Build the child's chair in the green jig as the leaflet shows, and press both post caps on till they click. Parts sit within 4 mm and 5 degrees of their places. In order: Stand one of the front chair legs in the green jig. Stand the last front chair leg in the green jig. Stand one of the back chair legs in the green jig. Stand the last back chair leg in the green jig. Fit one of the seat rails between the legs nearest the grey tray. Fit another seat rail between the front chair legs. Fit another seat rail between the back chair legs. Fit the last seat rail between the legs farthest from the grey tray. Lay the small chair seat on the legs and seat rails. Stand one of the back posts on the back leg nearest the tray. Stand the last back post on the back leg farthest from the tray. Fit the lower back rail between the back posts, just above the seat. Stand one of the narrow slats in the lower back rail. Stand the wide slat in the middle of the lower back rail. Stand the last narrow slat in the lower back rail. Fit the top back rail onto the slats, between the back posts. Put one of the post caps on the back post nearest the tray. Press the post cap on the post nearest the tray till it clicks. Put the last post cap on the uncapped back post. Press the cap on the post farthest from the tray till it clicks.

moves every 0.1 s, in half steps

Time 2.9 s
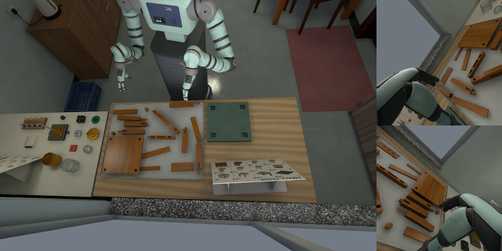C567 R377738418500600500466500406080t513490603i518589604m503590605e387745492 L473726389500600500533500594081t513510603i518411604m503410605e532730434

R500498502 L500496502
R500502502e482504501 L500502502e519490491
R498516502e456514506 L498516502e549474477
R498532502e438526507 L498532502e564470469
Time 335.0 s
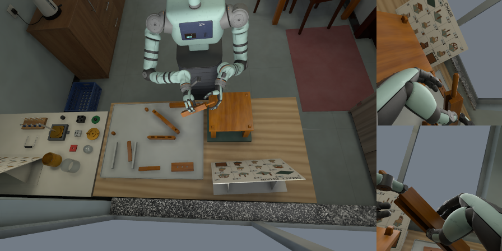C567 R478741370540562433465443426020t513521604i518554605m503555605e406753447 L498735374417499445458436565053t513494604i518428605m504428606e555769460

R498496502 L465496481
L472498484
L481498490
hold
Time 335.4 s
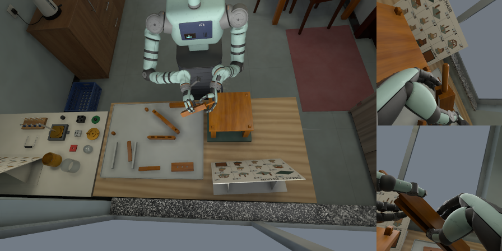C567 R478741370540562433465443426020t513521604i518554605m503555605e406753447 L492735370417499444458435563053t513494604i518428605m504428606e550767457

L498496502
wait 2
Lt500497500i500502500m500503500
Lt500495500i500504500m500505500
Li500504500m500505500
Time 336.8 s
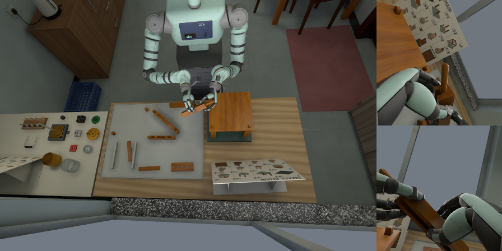C567 R478741370540562433465443426020t513521604i518554605m503555605e405753447 L492735370417499444458435563027t513482605i518443606m504444606e549767457

Lt500495500i500506500m500501500
Lt500501500i500506500m500500499
Lt501493498i500505498m500504498
Lt502480495i500512496m500509497
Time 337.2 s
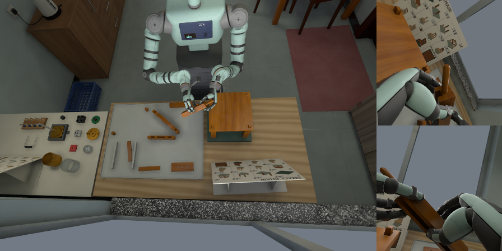C567 R478741370540562433465443426020t513521604i518554605m503555605e405753447 L492735370417499444458435563025t513482605i518446606m504445605e549767457

Lt503468489i499517493m500512496
Lt503467487i499519492
Lt503467487i499520492m500513495
hold
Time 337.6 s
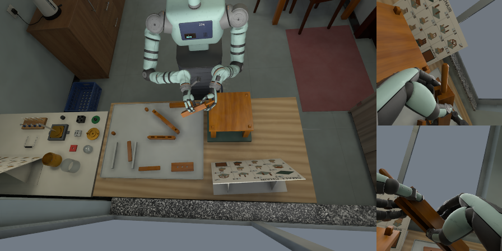C567 R478741370540562433465443426020t513521604i518554605m503555605e405753447 L492735370417499444458435563022t513480604i518446605m503445606e549767457

hold
hold
Rt501506499i499496499m501497499
Rt500499500i500499500m500499500
Ri500501500m500501500
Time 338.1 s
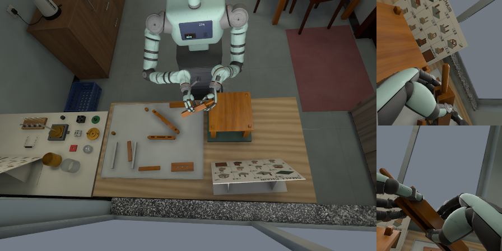C567 R478741370540562433465443426022t513520604i518555605m504555605e405753447 L492735370417499444458435563022t512480605i519446605m503445606e549767457

Rt500499500i500502500m499502500
Rt500499500i500503500m500503500
Rt500498500i500503500m500503500
Rt500492500i500508500m500509500
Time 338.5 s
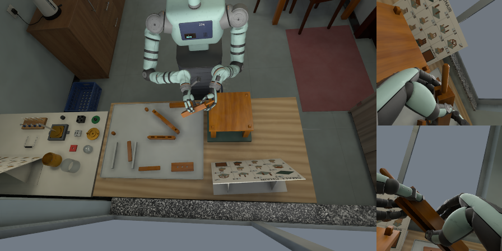C567 R478741370540562433465443426028t513518604i518558605m503558605e405753447 L491735370417499444458435563022t512480604i519446605m503445606e549767457

Ri500508500
Rt500495500m500506500
Rt500499500
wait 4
R497492507
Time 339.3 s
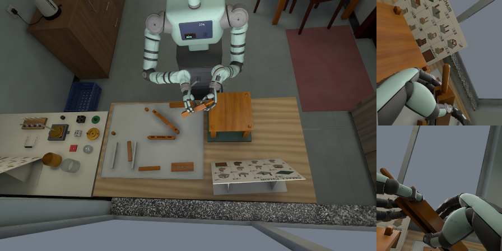C567 R478741370540562433465443426040t513512604i518566605m503566605e406753447 L492735370417499444458435563022t512480604i519446605m503445606e549767457

R493486516
R487478525
R484472530
R484472528
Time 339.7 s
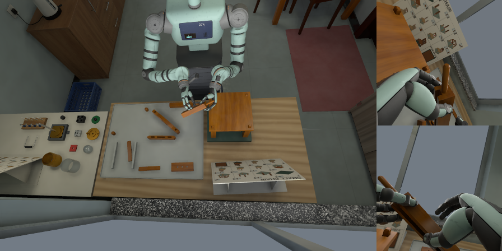C567 R476737374540562433465443426040t513512604i518566605m503566605e404754449 L492735370417499444458435563022t512480604i519446605m503445606e549767457

R487478523e489498505
R493486516 Lt505468487i498521491m501514494
hold
hold
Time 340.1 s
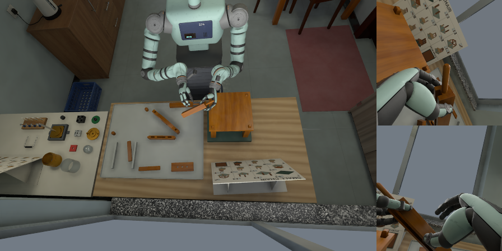C567 R474734378540562433465443426040t513512604i518566605m503566605e402754450 L491735370417499444458435563022t513480605i520446605m503445606e549767457

hold
R500496502
hold
R500494502
hold
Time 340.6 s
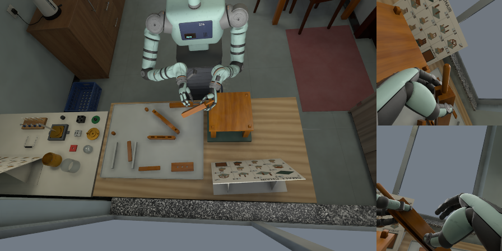C567 R474734377540562433465443426040t513512604i518566605m503566605e402754450 L491735370417499444458435563022t513480605i520447605m503445606e549767457

hold
hold
R484492503501502504500 L503490497497504495500
R464488502504502507500 L508484490493510487500
R441484501506504511500e458480503 L511478485491518479500
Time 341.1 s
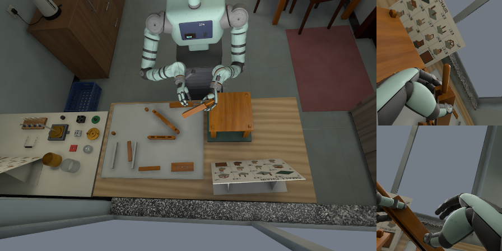C567 R470733378538564433466443425040t513512604i518566605m503566605e400753450 L492733369415502447457439567022t513480605i520447605m503445606e552766454

R420476501510506516500e444470504 L514470479488526474500
R404472501513506520500e437462510 L517464474485530469500
R394470501513508522500e430456515 L518458471482534465500
R390470502513508522500e428450518 L518456471482536463500
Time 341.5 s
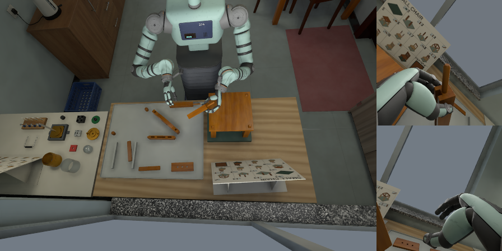C567 R448728377525574438470445422040t513512604i518566605m503566605e386745453 L495727363408519466461457582022t513481605i520447605m503445606e565755441

R391470499513508522500e429444522 L520456471481534461500
R391468499513508522500e432438527 L520458469481534461500
R392468501513508522500e436434533 L518456469482536463500
R392470501513508522500 L516456472482536463500t505467487
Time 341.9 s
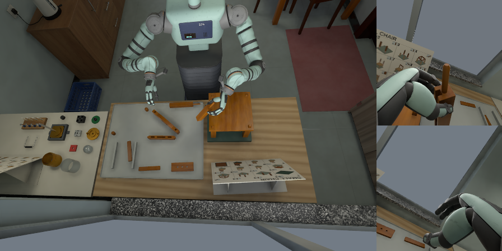C567 R423722377509583445475448418040t513512604i518566605m503566605e370731459 L499719357410543487476479595022t513481605i520447605m503446605e574739430

R391470499513508522500 L516458472482534463500
R391470499511508522500 L514460472482532465500
R392470501511508524500 L513466477482530467500
R396470500513508522500 L511486483486524474500
